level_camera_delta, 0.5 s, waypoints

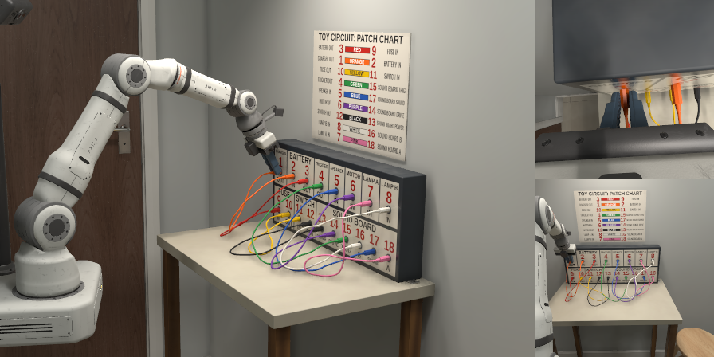R 25 418 2155, 43 87 24, 47 0 -88, 12. Base. Camera 592, 0 20 98, 100 -1 0

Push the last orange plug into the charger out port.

R494488494499499500515 B500500500
